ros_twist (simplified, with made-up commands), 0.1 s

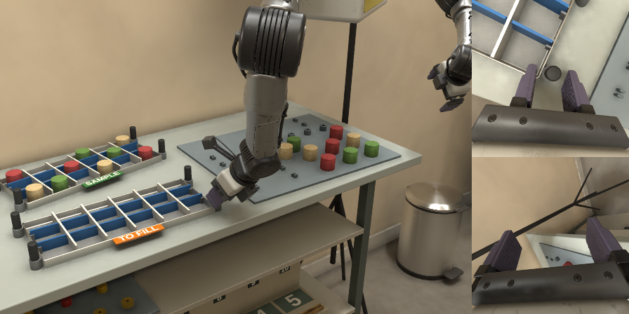R -250 -231 159, 37 -62 -69, -49 50 -71, 94. L 137 397 41, 62 -17 -77, -26 -97 1, 38. Base. Camera -371 1382 644, 39 -82 -42, -90 -43 0

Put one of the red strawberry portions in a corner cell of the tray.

right_twist: {linear: {x: 0.000, y: 0.000, z: 0.000}, angular: {x: 0.00, y: 0.00, z: 0.00}}
right_gripper: {position: 0.094}
left_twist: {linear: {x: 0.000, y: 0.000, z: 0.000}, angular: {x: 0.00, y: 0.00, z: 0.00}}
left_gripper: {position: 0.047}
cmd_vel: {linear: {x: 0.000, y: 0.000}, angular: {z: 0.00}}
